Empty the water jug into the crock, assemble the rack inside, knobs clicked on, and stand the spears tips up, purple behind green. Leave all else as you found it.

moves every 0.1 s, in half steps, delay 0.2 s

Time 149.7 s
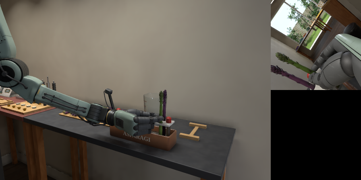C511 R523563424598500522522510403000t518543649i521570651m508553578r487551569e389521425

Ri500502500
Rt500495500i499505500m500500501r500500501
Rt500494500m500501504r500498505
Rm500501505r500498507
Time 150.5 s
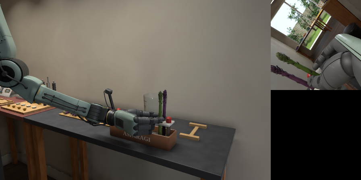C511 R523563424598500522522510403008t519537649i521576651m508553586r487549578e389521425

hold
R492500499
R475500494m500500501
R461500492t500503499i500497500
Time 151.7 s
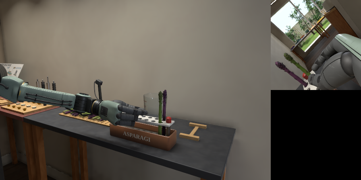C511 R508557430596521518520494402000t520543648i522570649m508553588r487548578e370523420

R498486581476496525500
R501494589478494527500
R500500590479492528500
R495504591480490530500
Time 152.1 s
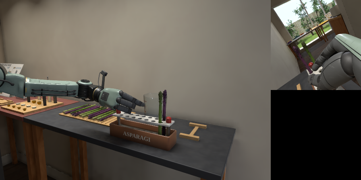C511 R506555446589543515525481405003t520540649i521572650m508553590r487548580e374523423

R489508588482490529500
R482512586483488530500
R475514584483488530500
R470514580486486531500
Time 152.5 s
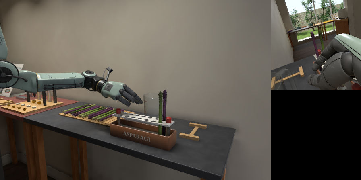C511 R503558466576563513536474410003t520540649i521572650m508553590r487548580e380522429

R465516576486486531500
R462516573486486531500
R460518570487486532500
R459518566487486532500
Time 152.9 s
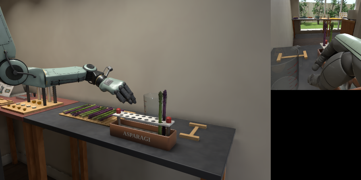C511 R494562483559580511551474418003t520540649i521572650m508553590r487548580e384521436

R458518564488484531500
R456520561488484531500
R456520555488484531500
R458522551488484531500
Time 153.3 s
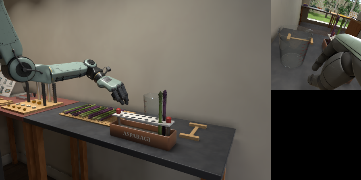C511 R484567497537592508565480427003t520540649i521572650m508553590r487548580e387519443

R462526546488486531500
R468526541489486528500
R477526530491488524500
R483524520493490520500
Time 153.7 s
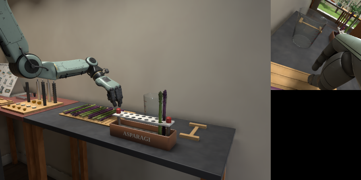C511 R474573507515599502576489436003t520540649i521572650m508553590r487548580e390516451

R488518511496492515500
R495512506497494510500
hold
R500500500501500502500
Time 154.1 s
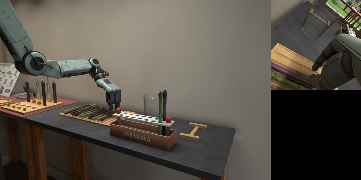C511 R471577510504600498581496441003t520540649i521572650m508553590r487548580e393514455

hold
hold
R496508495
R491520492
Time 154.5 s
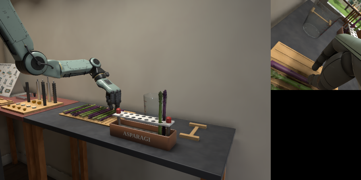C511 R471577510503600498581497441003t520540649i521572650m508553590r487548580e393514455

R491526492
R495524494
R498520497
R500516500
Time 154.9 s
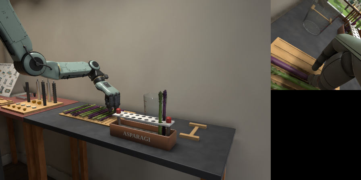C511 R469582508503600498581497441003t520540649i521572650m508553590r487548580e392514453

R497510502
R495506504
R502504499
R508502494
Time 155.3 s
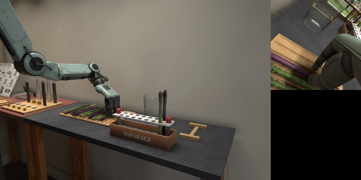C511 R469585508503600498581497441003t520540649i521572650m508553590r487548580e392514454

R505500496
R497502502
R495504504
R498508501
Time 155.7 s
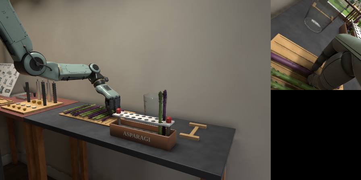C511 R469585508503600499581497441003t520540649i521572650m508553590r487548580e392514454

hold
hold
Rt500502500i500499500
Rt500505500i500495500
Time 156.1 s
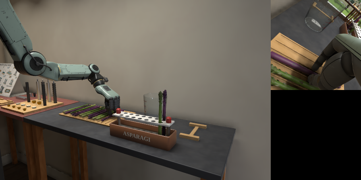C511 R469586508503600499581497441003t519540649i521572650m508553590r487548580e392514454

hold
Rt501506500i501495500
Rt500505500i500500499
Rt501503499i501495499m500500499r500500499
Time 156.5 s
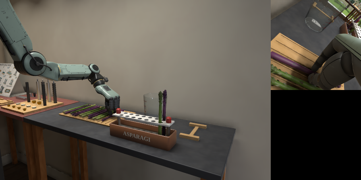C511 R469586508503600499581497441000t519543649i521570651m508553590r487548580e392514454

Rt501506497i501491497m500500496r500500497
Rr500500496
Rm500500496r500500496
R497502500i501493498m500500496r500500496
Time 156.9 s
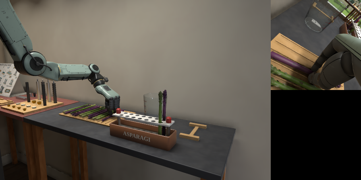C511 R470586508503600499581496441000t519543649i522569650m508553587r487548577e392514454

R497496500m500500496r500500497
R499492498m500500496r500500497
R505488496m500500496r500501497
R512492493
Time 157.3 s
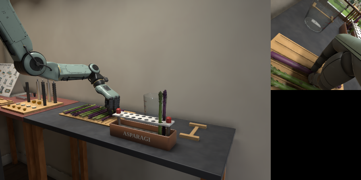C511 R469585508503600498581496441000t519543648i522567650m508553582r487548573e392514453

R517500490m500500497r500501498
R512510493
R503516498t501505499i501496499m500500499r500501499
R500510500t500502500i500499500m500500501r500500501
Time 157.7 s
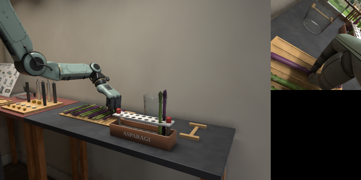C511 R472585506503600498581497441000t519543648i522567650m508553578r487550570e393514453

Rt500499500i500501500
Rt500502500i500496499m500499511r500498509
Rt501506499i501492498m500499507r500499505
R500502500t501507498i501493498m500500501r500501500
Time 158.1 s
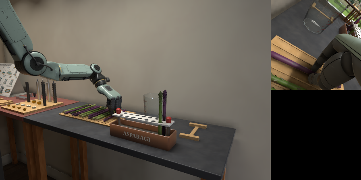C511 R472586506503600499581497441000t519542649i522569650m508552582r487549573e393514453

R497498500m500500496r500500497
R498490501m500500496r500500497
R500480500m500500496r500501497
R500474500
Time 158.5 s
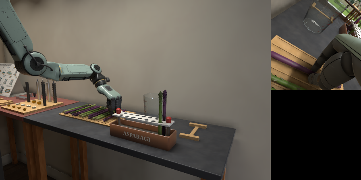C511 R472585507503600499581497441000t519543648i522568650m508552582r487549573e393514453

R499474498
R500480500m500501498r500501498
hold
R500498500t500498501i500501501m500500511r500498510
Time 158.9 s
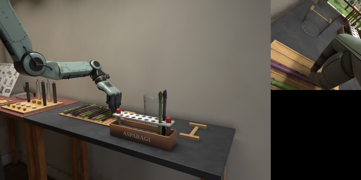C511 R472579506503600499581497441000t520547647i522563649m508553579r487550570e393515452

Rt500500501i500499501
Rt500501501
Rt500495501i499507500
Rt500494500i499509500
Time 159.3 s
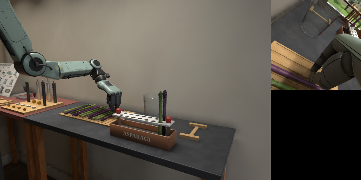C511 R472579506503600499581497441000t520546648i522564650m508553589r487548580e393515452

hold
hold
hold
hold
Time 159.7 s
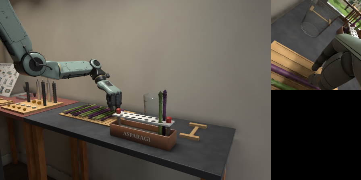C511 R472579506503600498581497441003t519541648i521572650m508553590r487548580e392515452

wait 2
R492506506
R483514510
R485520506
R492520503
R496518501
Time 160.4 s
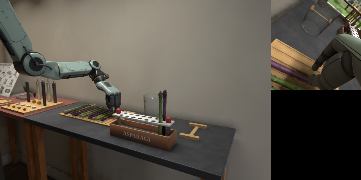C511 R470581508503600498581497441003t519540648i521572650m508553590r487548580e392515453

R500514500
R503510498
R506502498
R502500499
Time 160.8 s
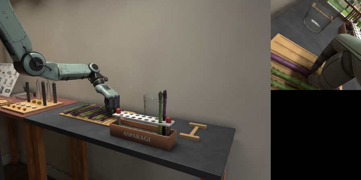C511 R469585508503600498581497441003t519540648i521572650m508553590r487548580e392514453

R497500502
R495504504
R498508501
hold
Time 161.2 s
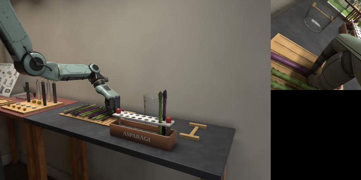C511 R469585508503600499581497441003t519540648i521572650m508553590r487548580e392514454

hold
Rt500501501i500498500
Rt500504500i500495500
Rt500505500
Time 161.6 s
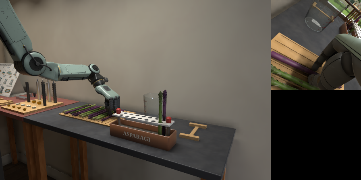C511 R469586508503600499581497441003t519541648i521572650m508553590r487548580e392514454

R499506498497500500500t501506500i501494500
Rt500503500i500499499
Rt501503499i501494498m500500499r500500499
Rt501506498i501492497m500499496r500500496
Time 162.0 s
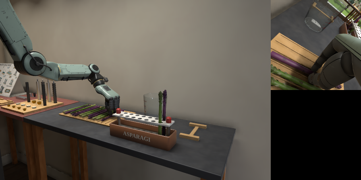C511 R469585508503600498581496441000t519543649i521569651m508553590r487548580e392514454

R500502497
R499498498m500500496r500500496
R500492497t501506498m500500496r500500497
R505488496m500500496r500500497
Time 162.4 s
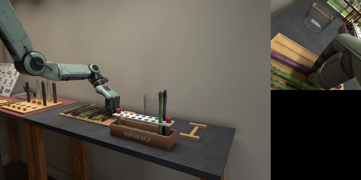C511 R469585508503600498581496441000t519543649i522568650m508552586r487549576e392514454

R512492493m500500496r500500497
R516500491m500500496r500501497
R512510493
R505516496t501504499i501495499m500500498
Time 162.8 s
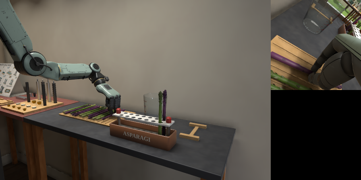C511 R471584506503600498581496441000t519543649i522568650m508552580r487549572e393514453

R500512500t500501500i500498500m500500501r500500501
Rt500499500i500501500m500500502r500499501
Rt501503499i501496499m500500510r500499508
Rt501507498i501492497m500500505r500500504
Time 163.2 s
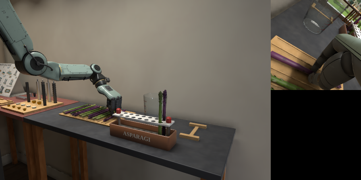C511 R472586506504600498581496441000t519543649i522569651m508552580r487549572e393514454

R497504500m500501499r500501499
R497498500i501493498m500500496
R498490501m500500496r500500497
R500480500m500500496r500501497
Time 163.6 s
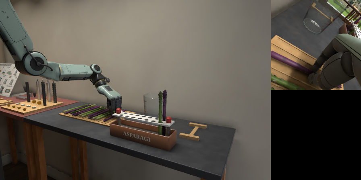C511 R472585506503600498581496441000t519543648i522568650m508553583r487549573e393514453

R500474500
R500474500
R500480500m500501498r500501498
hold
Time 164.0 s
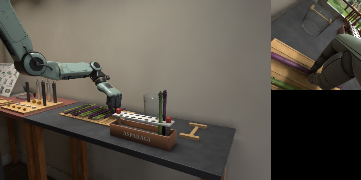C511 R472580506503600498581496441000t519543649i522568650m508553579r487550571e393515453

R500498500
hold
hold
R500492500498498497500
R500484497494496492500
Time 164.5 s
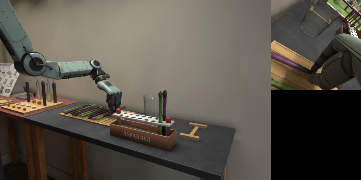C511 R472579506503600498581496441000t519543649i522568650m508554578r487551569e393515453

R502482493491492484500
R506480491487488480500
R509478488485486476500
R510478483482484473500
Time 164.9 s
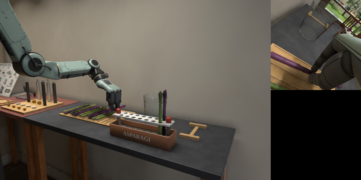C511 R473576505512599493583486446000t519543649i522568650m508554578r487551569e390516451

R512478479481484472500
R515478476481484472500
R517480472482484473500
R517482470482482473500
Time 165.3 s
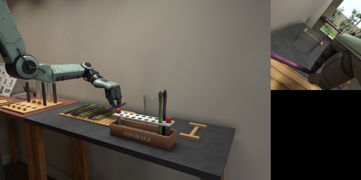C511 R476570501533593482583463459000t519543649i522568650m508554578r487551569e385518446

R519482468481482472500
R519482466481482472500
R520484463482482473500
R520484460482482473500
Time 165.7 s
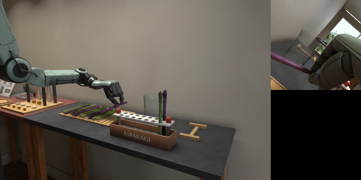C511 R481566494553581476578442477000t519543649i522568650m508554578r487551569e380521438

R522484459480480473500
R522484456480480473500
R524484455481480474500
R522484453481480474500
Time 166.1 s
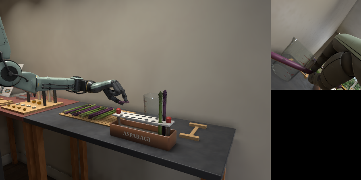C511 R487561485571565474567426497000t519543649i522568650m508554578r487551569e375522429

R521484452481480474500
R521482452479480476500
R521480454479482478500
R519480456480484480500
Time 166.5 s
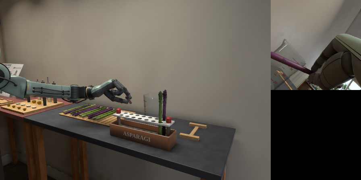C511 R493557475585547477551416518000t519543649i522568650m508554578r487551569e370523421

R517480460481484482500
R517482462481486484500
R518480467481488484500
R516480468479488486500
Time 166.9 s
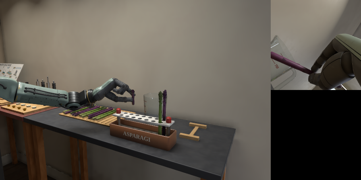C511 R497552466593532483536414537000t519543649i522568650m508554578r487551569e366523418

R516482468480488487500
R517482470480488487500
R517484472479490488500
R517484472477490490500
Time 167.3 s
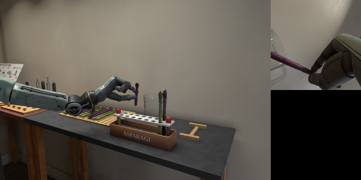C511 R501547459597520488523418553000t519543649i522568650m508554578r487551569e365523418

R518484471477488490500
R520484470477488490500
R520484470477490490500
R524484469476488491500
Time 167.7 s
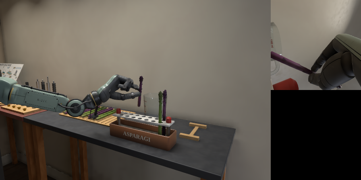C511 R505543453599510493512427568000t519543649i522568650m508554578r487551569e367523419

R526486468473486490500
R526486465471486492500
R528486464470484493500
R528488464467484492500
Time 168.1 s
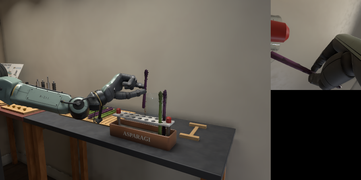C511 R510539446600501502499442581000t519543649i522568650m508554578r487551569e374523419

R528492464468484494500
R526494468469482496500
R524498472468484497500
R519502476470486497500
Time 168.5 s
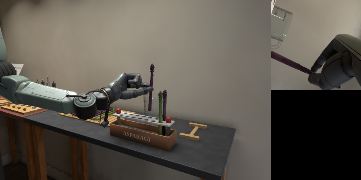C511 R516537439599498515485463592000t519543649i522568650m508554578r487551569e385522416

R512506483476488498500
R509508488483490500500
R505506494487494500500
R502502496
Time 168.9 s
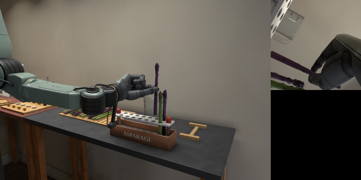C511 R520538435597499525475483595000t519543649i522568650m508554578r487551569e392520413

R500500500498498501500
hold
hold
R502502503
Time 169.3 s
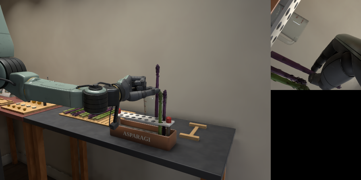C511 R520539434596501528472487595000t519543649i522568650m508554578r487551569e394520412

R505502506
R504506505
R501510502
R500512500
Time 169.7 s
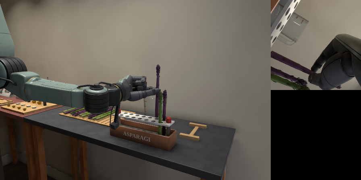C511 R521539435596501528472487595000t519543649i522568650m508554578r487551569e394520412

R500512500
R500508500
hold
hold
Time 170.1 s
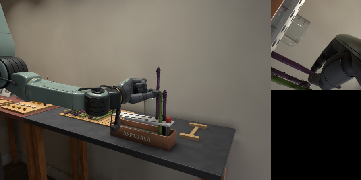C511 R521542435596501528472487595000t519543649i522568650m508554578r487551569e395519412

R499514498
R499530498500500497500
R499546498
R499556498502500499500
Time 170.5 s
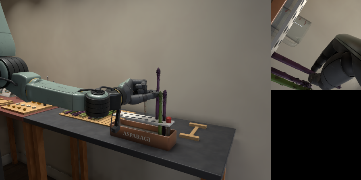C511 R521544435596500528472487595000t519543649i522568650m508554578r487551569e396519412

R499554498
R499546498502500499500
R499540498
R499532498
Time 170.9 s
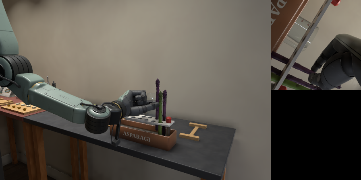C511 R521555435596498528472486595000t519543649i522568650m508554578r487551569e402517410

R500524500
R500518500
hold
R500504500
